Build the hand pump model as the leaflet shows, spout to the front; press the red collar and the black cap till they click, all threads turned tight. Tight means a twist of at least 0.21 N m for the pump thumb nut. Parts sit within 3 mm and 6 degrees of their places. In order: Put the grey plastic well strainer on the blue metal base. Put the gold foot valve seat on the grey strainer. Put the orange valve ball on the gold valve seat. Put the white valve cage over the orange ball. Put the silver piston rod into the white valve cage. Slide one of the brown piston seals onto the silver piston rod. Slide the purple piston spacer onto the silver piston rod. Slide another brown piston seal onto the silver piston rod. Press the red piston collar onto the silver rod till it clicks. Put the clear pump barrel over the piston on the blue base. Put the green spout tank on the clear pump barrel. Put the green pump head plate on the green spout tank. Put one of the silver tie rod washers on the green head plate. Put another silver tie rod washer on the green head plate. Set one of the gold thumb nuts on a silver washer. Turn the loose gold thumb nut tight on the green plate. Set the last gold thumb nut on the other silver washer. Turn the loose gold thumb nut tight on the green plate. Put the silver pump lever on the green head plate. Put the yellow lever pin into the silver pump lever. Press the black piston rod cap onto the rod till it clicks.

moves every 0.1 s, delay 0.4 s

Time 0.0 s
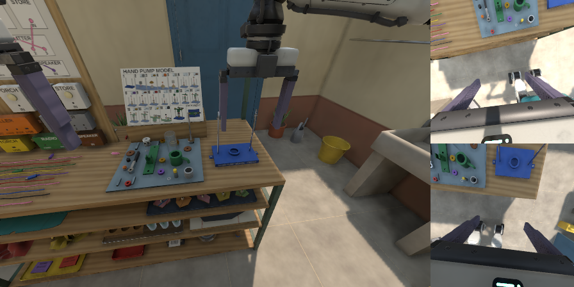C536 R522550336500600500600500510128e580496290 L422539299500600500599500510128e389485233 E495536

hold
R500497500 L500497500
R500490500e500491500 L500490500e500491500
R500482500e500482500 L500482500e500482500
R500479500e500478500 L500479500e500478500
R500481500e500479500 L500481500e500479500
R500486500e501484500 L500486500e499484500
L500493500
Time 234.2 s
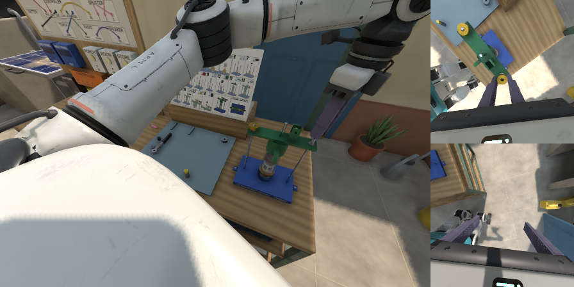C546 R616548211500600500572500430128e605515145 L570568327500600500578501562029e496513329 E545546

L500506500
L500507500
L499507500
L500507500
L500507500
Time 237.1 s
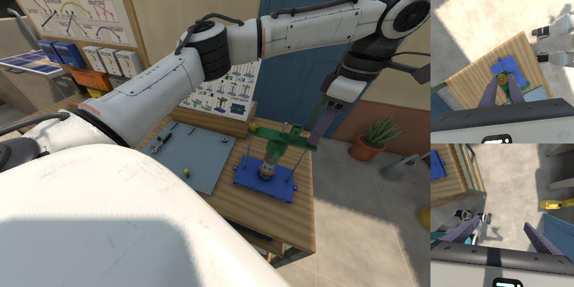C546 R616548211500600500572500430128e605515145 L570574327500600500424500435029e496521332 E545546

L499503499499553500500
L499503499499553501500
L499503499500553501500e500501500
L499503499500551500510
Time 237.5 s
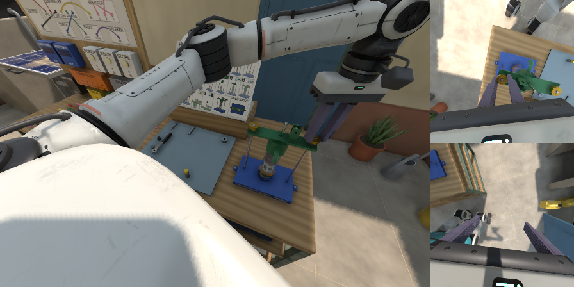C546 R616548211500600500572500430128e605515145 L570574327500600500400500509029e496522332 E545546

L499503499500541500508
L499503499500526501500
L499503499499501501500
L499503499499478501500
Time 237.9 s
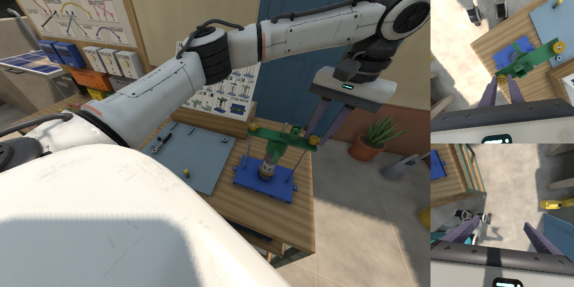C546 R616549211500600500572500430128e605515145 L570574327500600500428500570029e496523332 E545546

L500500500500461500500e501495499
L501499499500452500500
L500499500500448500500
L500500500500448500500
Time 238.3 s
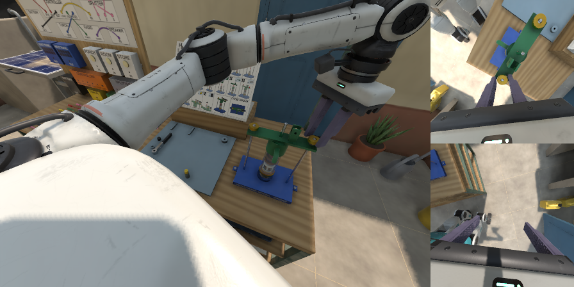C546 R616549211500600500572500430128e605515145 L570575327500600500466500594037e496524332 E545546

L500500500500448500500e499497500
L500500500500448500500
L500500500500447500500
L500500500500447500500
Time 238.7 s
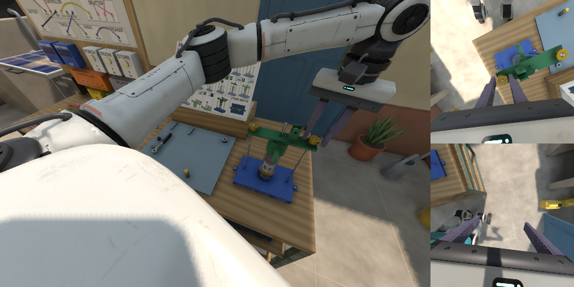C546 R616548211500600500572500430128e605515145 L570575327500600500415500553037e496523332 E545546

L500500500500448500500e501495499
L500500500500448500500
L500500500500448500500
L500500500500448500500
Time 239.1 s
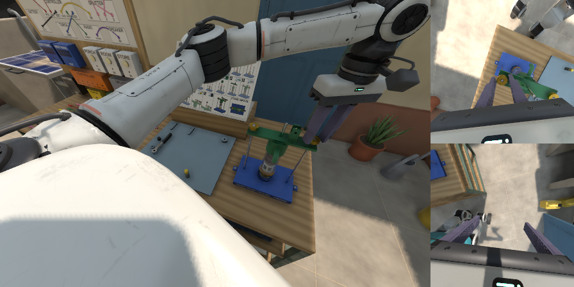C546 R616548211500600500572500430128e605515145 L570575327500600500403500477037e496522332 E545546

L500500500500448500500e501495499
L500500500499448500500
L500500500499448500500
L500500500500448500500
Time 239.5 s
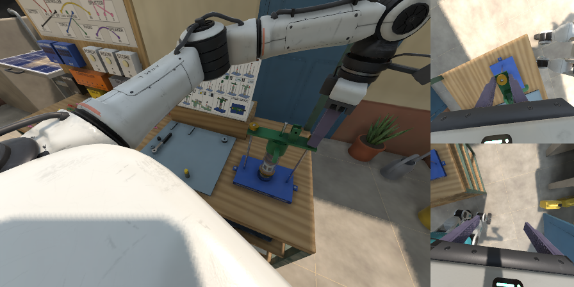C546 R616548211500600500572500430128e605515145 L570574327500600500447500415037e496521332 E545546

L500500500500448500500e500495499
L500500500500448500500
L500499500500447500500
L500500500500447500500
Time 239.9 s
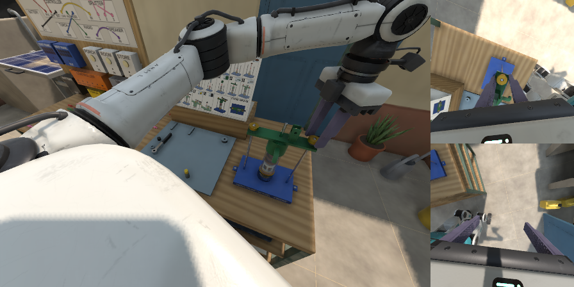C546 R616548211500600500572500430128e605515145 L570575327500600500523500403037e496520332 E545546

L500500500500448500500e499495499
L500500500500448500500
L500499500500448500500
L500500500500448500500e500496499
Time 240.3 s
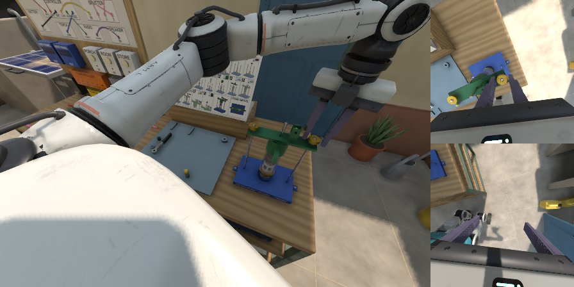C546 R616548211500600500572500430128e605515145 L570574327500600500585500447037e496519331 E545546

L500500500500448499500
L500500500500450499463
L500500501500460500500
L500500500500472500500e499496499
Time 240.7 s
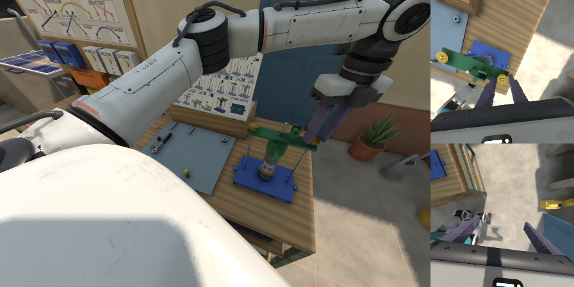C546 R616548211500600500572500430128e605515145 L570574327500600500597500523037e496517331 E545546

L500500500500485500500
hold
hold
hold
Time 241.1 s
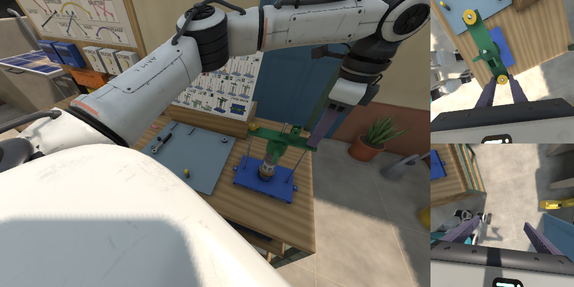C546 R616548211500600500572500430128e605515145 L570574327500600500559500581037e495516331 E545546

hold
L500500499499514500500
L500500499499530500500
L500500499500542500500
L500500499500548500500e500500500
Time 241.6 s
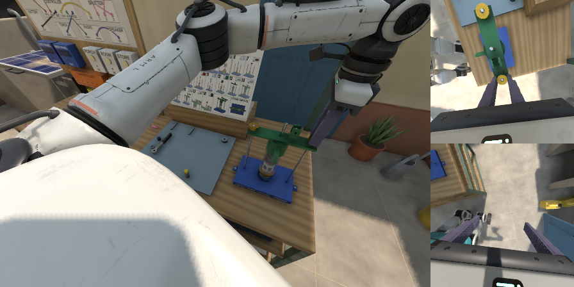C546 R616548211500600500572500430128e605515145 L570575327500600501548500588029e495515330 E545546

L500500499500551500500
L500500499500552500500
L500500499500553501500
L500500499500553500500
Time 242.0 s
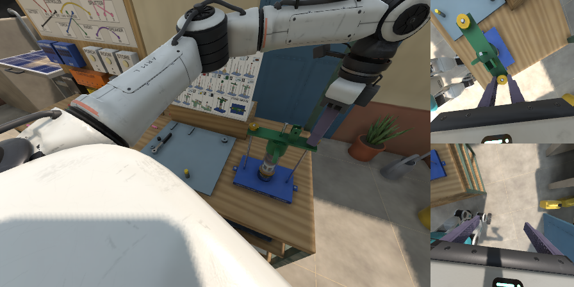C546 R616548211500600500572500430128e605515145 L570575327500600500577500563029e495517331 E545546

L500500499499552500500e499502501
L500500499500552501500
L500500499500552500500
L500500499500553500500
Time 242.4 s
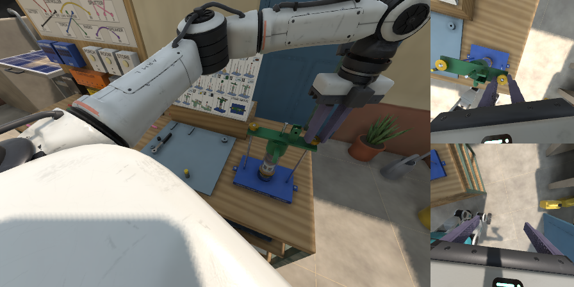C546 R616548211500600500572500430128e605515145 L570575327500600501600500491029e495518331 E545546

L500500499500553500500e500501500
L500500499500552500500
L500500499500552500500
L500500499500552500500
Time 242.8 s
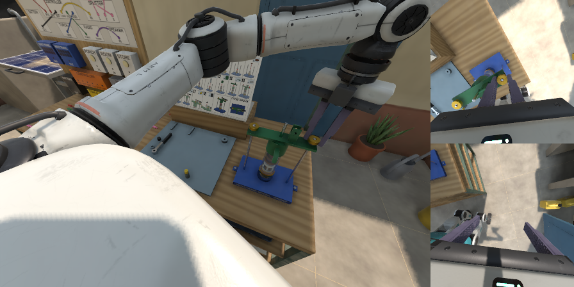C546 R616549211500600500572500430128e605515145 L570575327500600500564500424029e496520332 E545546

L500500499500552500500e501501500
L500500499500553500500
L500500499500553500500
L500500499500552500500
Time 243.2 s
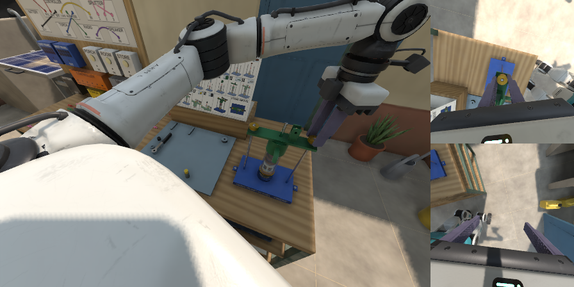C546 R616548211500600500572500430128e605515145 L570575327500600500491500400029e496521332 E545546

L500500499500552500500e500500500
L500500499500553500500
L500500499500553500500
L500500499500552500500
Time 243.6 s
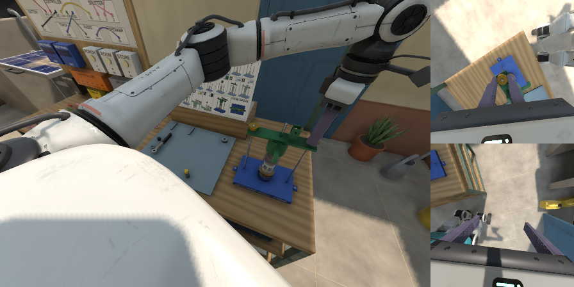C546 R616549211500600500572500430128e605515145 L570575327500600500423500436029e496522332 E545546

L500500499500552500500e499500500
L500500499500552500500
L500500499500552500500
L500500499500551500510
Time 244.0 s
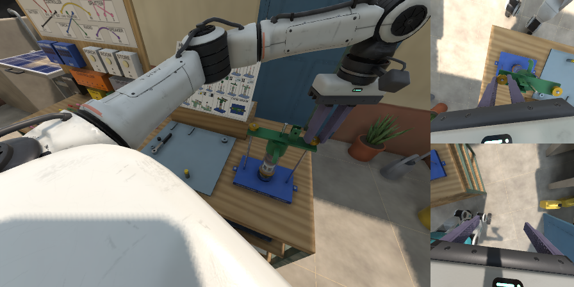C546 R616549211500600500572500430128e605515145 L570575327500600500400500509029e496523332 E545546

L500500499500541500508e500499500
L500500499500526500500
L499500500500500500500
L499500501500476500500
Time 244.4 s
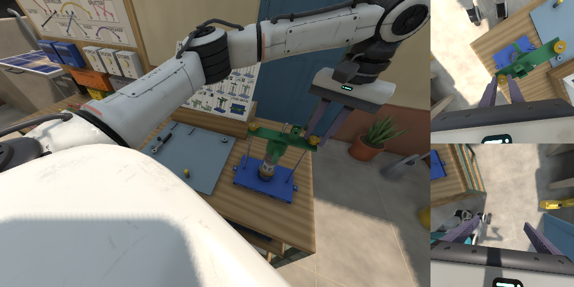C546 R616548211500600500572500430128e605515145 L570575327500600500436500577029e496523332 E545546

L500500501500460500500
L500500500500451500500
L500500499500448500500e501495499
L500500500500448500500
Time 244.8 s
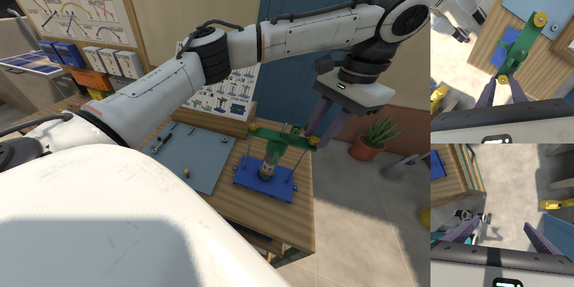C546 R616549211500600500572500430128e605515145 L570575327500600500467500594037e496523332 E545546

L500500500500448500500
L500500500500448500500
L500500500500448500500e499497500
L500500500500448500500
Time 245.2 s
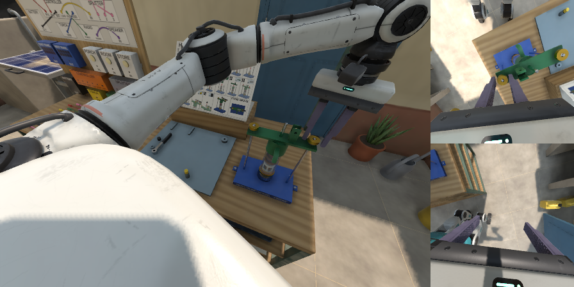C546 R616549211500600500572500430128e605515145 L570575327500600500415500553037e496523332 E545546

L500500500500447500500
L500500500500447500500e500497499
L500500500500448500500
L500499500500448500500
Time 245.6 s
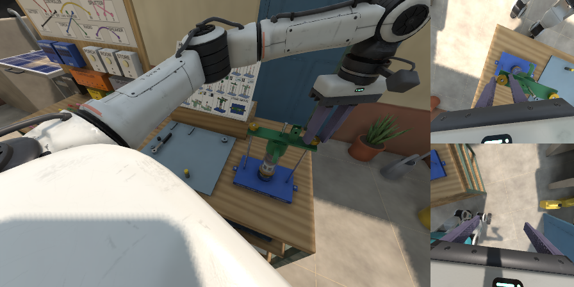C546 R616548211500600500572500430128e604515145 L570575327500600500403500478037e496522332 E545546

L500500500499448500500e499497500
L500500500499448500500
L500500501500448500500
L500500500500448500500
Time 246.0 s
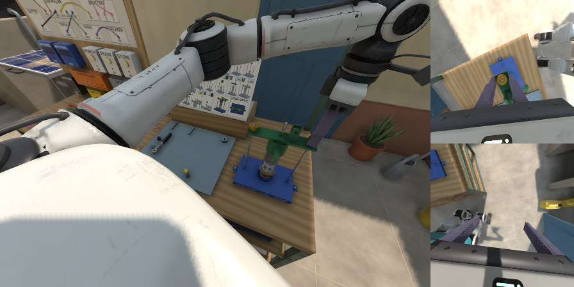C546 R616548211500600500572500430128e605515145 L570575327500600500447500415037e496521332 E545546

L500500500500448500500e499495499
L500500500500448500500
L500499500500448500500
L500500500500448500500
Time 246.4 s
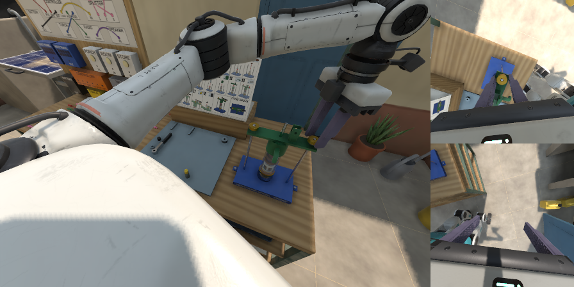C546 R616549211500600500572500430128e605515145 L570575327500600500513500401037e496520332 E545546

L500500500500447500500e499494499
L500500500500447500500
L500500500500448500500
L500501500500448500500
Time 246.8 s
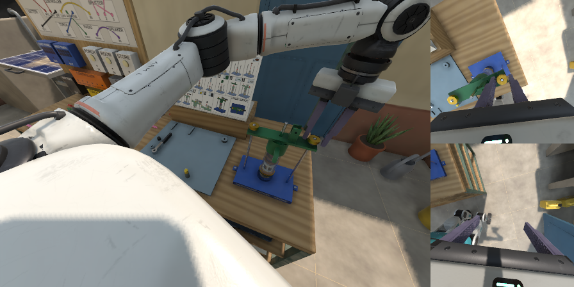C546 R616548211500600500572500430128e605515145 L570574327500600500585500447037e496519331 E545546

L500500500500448499500e499495500
L500500500500450499463
L500500500500460500500
L500500500500472500500
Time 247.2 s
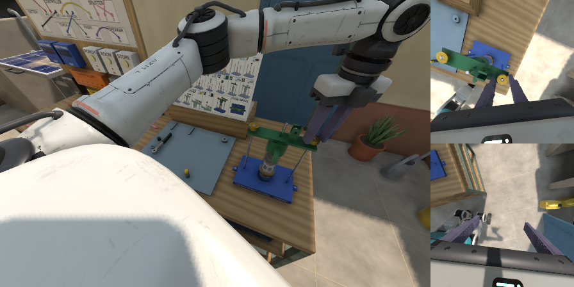C546 R616548211500600500572500430128e605515145 L570575327500600500597500523037e496517331 E545546

L500499500500485500500
hold
hold
hold
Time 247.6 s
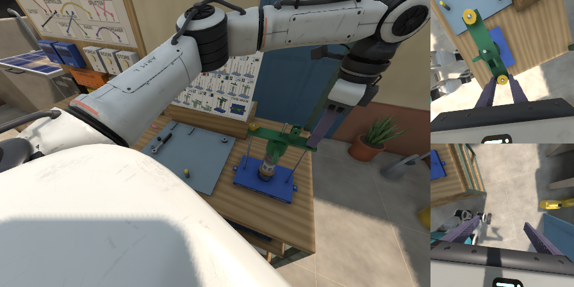C546 R616549211500600500572500430128e605515145 L570575327500600500559500581037e495516331 E545546

hold
L499499499500514500500
L499499499500530500500
L499499499500542500500e501500500
L499499499500549500500
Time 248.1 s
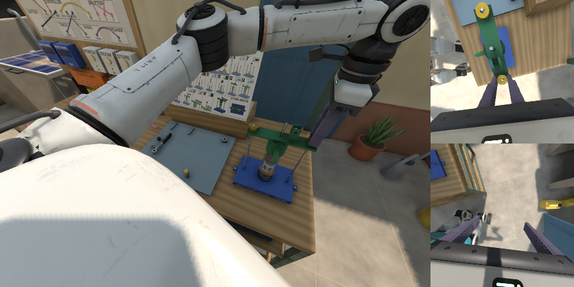C546 R616549211500600500572500430128e604515145 L570575327500600500547500588028e495516331 E545546

L500499499500552500500
L500499500500553500500
L500499500500553500500e501501500
L500499500500552500500
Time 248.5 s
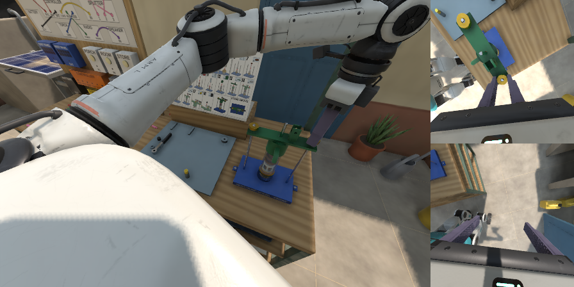C546 R616549211500600500572500430128e604515145 L570575327500600500577500564028e495516331 E545546

L500499500500552500500
L500499500500552500500
L500499499500552500500e501501500
L500499499500552500500
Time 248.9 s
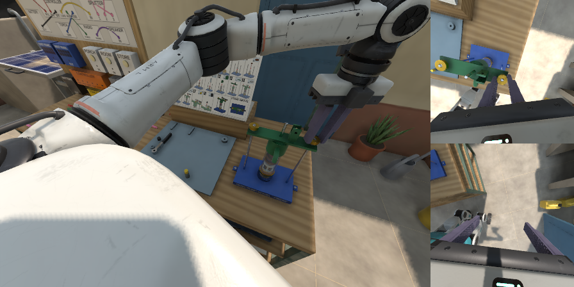C546 R616548211500600500572500430128e605515145 L570575327500600500600500491028e495518331 E545546

L500499499500553500500
L500499499500553500500e501501500
L500499499500552500500
L500499499500552500500
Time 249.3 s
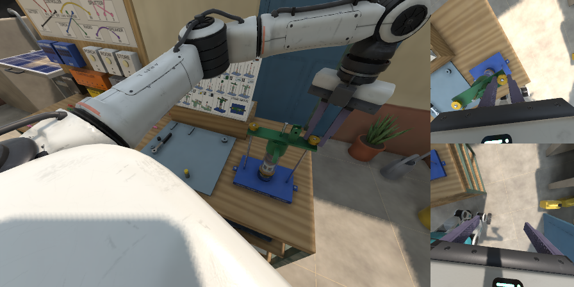C546 R616548211500600500572500430128e605515145 L570575327500600500564500423028e495520332 E545546

L500499499500552500500
L500499499500553500500e502499499
L500499499500553500500
L500500499500552500500
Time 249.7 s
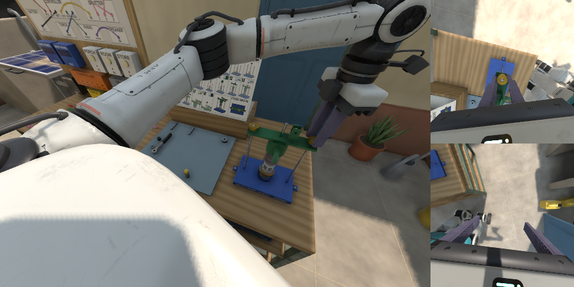C546 R616549211500600500572500430128e605515145 L570575327500600500491500400028e496521332 E545546

L500499499500552500500
L500499499500552500500e500501500
L500499499500552500500
L500499498500553500500
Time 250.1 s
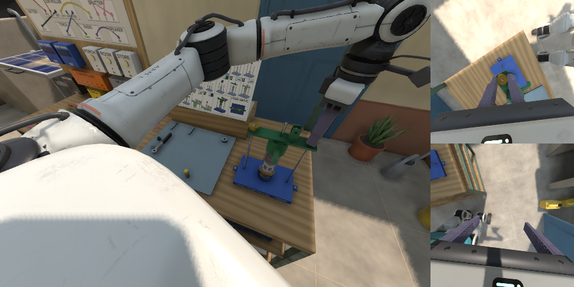C546 R616548211500600500572500430128e604515145 L570575327500600500423500436028e496521332 E545546

L500499498500553500500e499500500
L500499499500552500500
L500499499500552500500
L499499499500551500510
